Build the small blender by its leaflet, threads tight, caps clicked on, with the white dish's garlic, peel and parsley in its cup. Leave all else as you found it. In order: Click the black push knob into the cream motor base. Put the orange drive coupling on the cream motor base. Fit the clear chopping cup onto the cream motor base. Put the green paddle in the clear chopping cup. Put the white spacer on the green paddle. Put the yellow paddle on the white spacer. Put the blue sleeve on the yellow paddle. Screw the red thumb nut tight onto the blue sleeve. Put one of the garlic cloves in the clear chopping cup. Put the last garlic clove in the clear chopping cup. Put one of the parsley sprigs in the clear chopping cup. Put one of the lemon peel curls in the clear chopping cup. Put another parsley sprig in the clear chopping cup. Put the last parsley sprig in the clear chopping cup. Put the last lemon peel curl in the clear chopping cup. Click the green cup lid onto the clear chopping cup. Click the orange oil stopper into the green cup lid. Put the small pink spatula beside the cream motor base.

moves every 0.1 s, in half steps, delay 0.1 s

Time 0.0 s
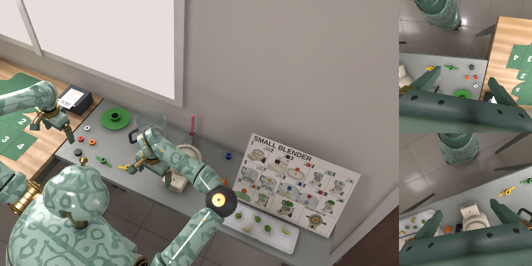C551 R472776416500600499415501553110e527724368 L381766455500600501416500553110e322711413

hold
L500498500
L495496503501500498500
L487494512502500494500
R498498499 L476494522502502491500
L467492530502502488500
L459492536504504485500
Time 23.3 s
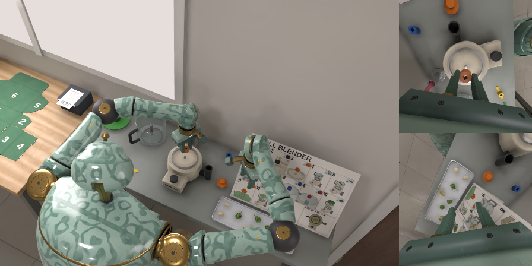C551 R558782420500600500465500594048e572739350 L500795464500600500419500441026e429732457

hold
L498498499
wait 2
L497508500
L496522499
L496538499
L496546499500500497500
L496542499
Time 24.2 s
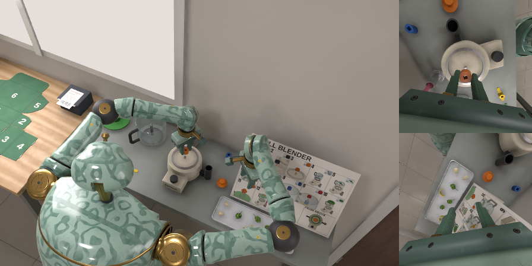C551 R558782420500600500465500594048e572739350 L500799464500600500419499441026e428734458

L498532499
L498522499
L498514499
L500506500
hold
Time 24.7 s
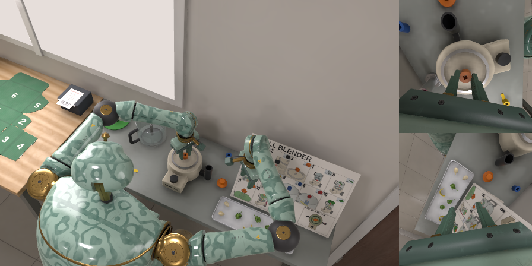C551 R558782420500600500465500594048e572739350 L500807464501600500419501441026e428738460

L498500499
hold
hold
L498504499
L498508499
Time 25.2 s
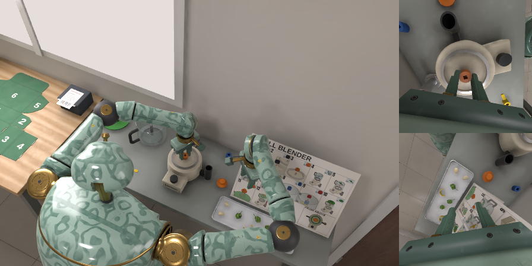C551 R558782420500600500465500594048e572739350 L500808464501600500419500441026e428739460

L498508499
L500506500
hold
hold
hold
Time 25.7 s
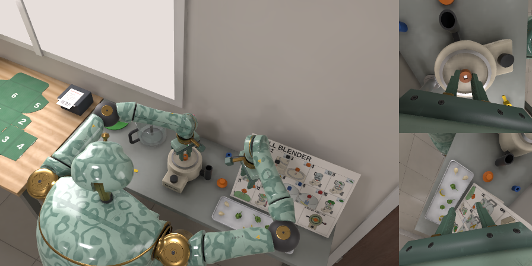C551 R558782420500600500465500594048e572739350 L500810464501600500419500441026e428740460

L498498499500502500514
hold
L498500499500500500500
hold
L498492499
L498480499
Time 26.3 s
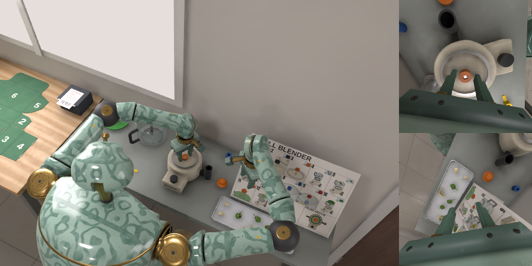C551 R558782420500600500465500594048e572739350 L499810464501600500419500442040e428739460

L496468502500508500500
L491458508500524500500
L478452523500542500500
L461448540500556500500
L445448556500564500500
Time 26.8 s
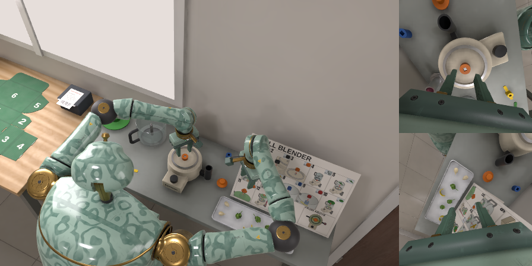C551 R558782420500600500465500594048e572739350 L497801466500600500411500455040e425737461

L437452565501566498500
L432460571501566498494
L428468573502566501500
L428476573502566501500
L428484573502566501500
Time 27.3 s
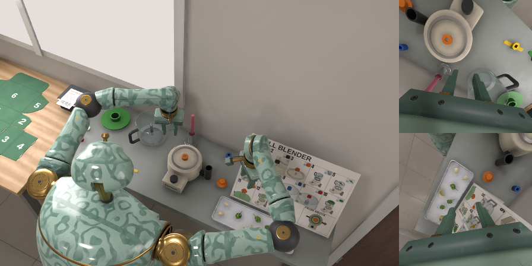C551 R558782420500600500465500594048e572739350 L479790484501600500402501518034e406738469

L431494572502568501500
L436506566502568501500
L448516555502564501500
L459524542502556501500
L474524528502546501500
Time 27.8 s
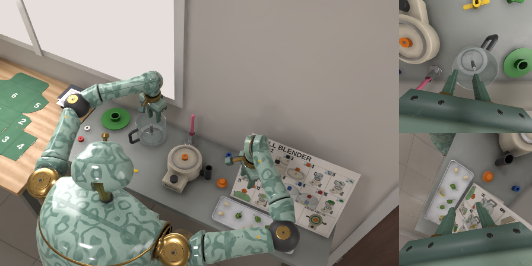C551 R558782420500600500465500594048e572739350 L463791501500600500428500569034e396747473

L486522514500534500500
L493518505500522500500
L497518500
L501514498
hold
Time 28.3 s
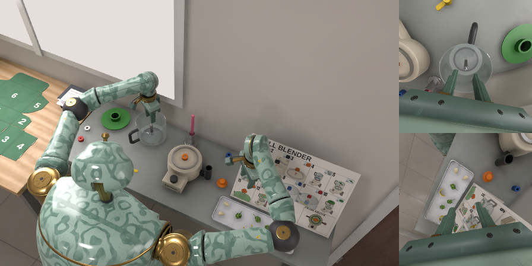C551 R558782420500600500465500594048e572739350 L460796504500600499445501584034e394751474

hold
L498500499
hold
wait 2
L498510499500498500500
L498524499500494500500
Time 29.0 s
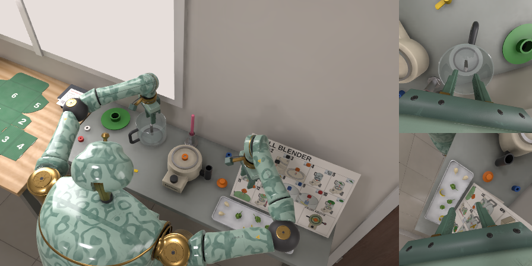C551 R558782420500600500465500594048e572739350 L460797503500600499445500583034e394752474

L496542499500490500500
L496554499501490498500
L497554500501494498500
L498544499
L500532497
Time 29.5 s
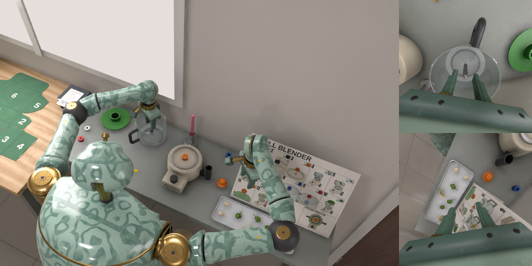C551 R558782420500600499465500594048e572739350 L459808503500600500439500580034e393758474

L500520500500500500466
L500510500
hold
hold
L498498499
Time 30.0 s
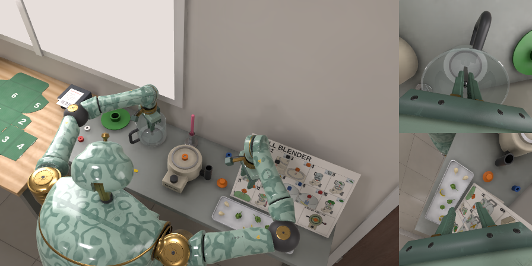C551 R558782420500600500465500594048e572739350 L459813503500600500439500580010e393760474

L498488499
L501476496500498500500
L513454485500494500500
L527440468500490500500
L543426453500486500500
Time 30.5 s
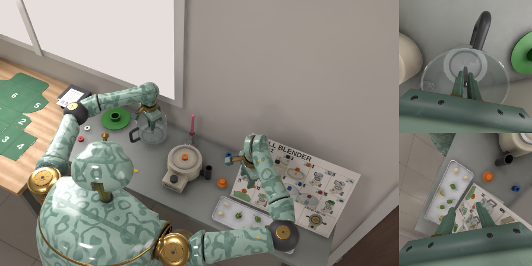C551 R557782420500600499465501594048e572739350 L462805501500600500436500577009e394755474

L555420439500484500500
L567422428500482500500
L572434422500480500500
L577448419499476502500
L581462417500474500500
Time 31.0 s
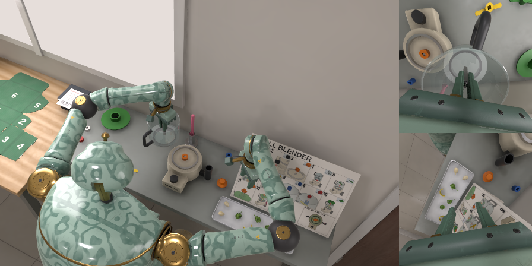C551 R558782420500600499465501594048e572738350 L477789485500600500425500566009e405743471

L579478420500474500500
L569492428500476500500
L558502441500478500500
L546506455500478500500
L530504468498484499500
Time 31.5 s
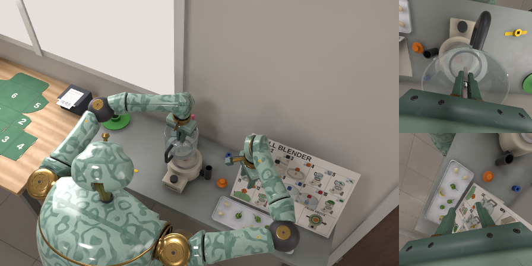C551 R558782420500600499465501594048e572739350 L496786467499600500412499548009e423736462

L517500480500488497500
L506498492
L501498496500498500500
hold
hold
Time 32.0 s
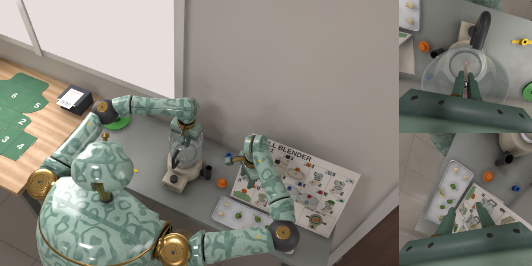C551 R558782420500600499465500594048e572739350 L500787464500600500409500541009e427735459

hold
L497508500
L496518499498500499500
L496524499
L496524499
L498520499
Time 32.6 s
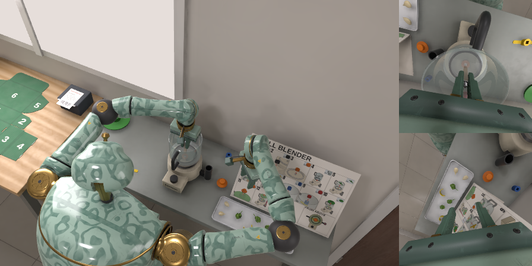C551 R558782420500600499465500594048e572739350 L499790464500600499409501541009e427737460

L498512499
hold
hold
hold
hold
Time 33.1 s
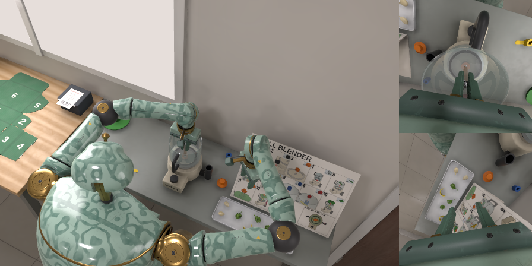C551 R558782420500600500465500594048e572739350 L499793463500600500409500541010e427739461

L497502503498512499500
L497502503498526499500
L497502503498544499500
L497502503500560497500
L497502503500574497500
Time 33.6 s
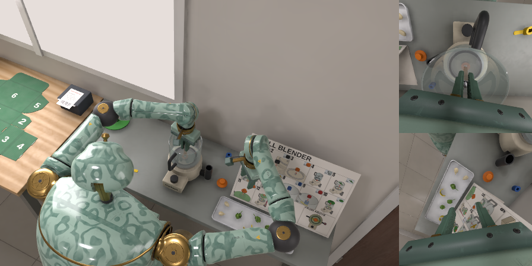C551 R558782420500600500465500594048e572739350 L499793463500600500421500561009e427740461

L497502503500580497500
L497502503500582497500
L499502502500582497500
L500502503500580497500
L500502503500574497500
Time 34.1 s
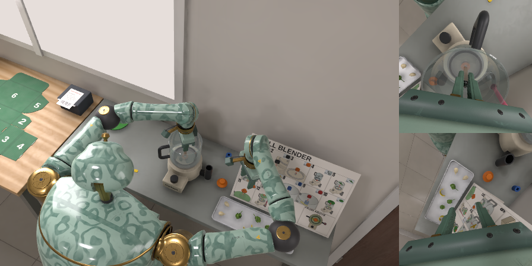C551 R558782420500600500465500594048e572739350 L499794464500600499480501598009e427747462

L500502503500568497500
L499502502500562497500
L500502500498552499500
L500502500498542499500
L500500500498532499500
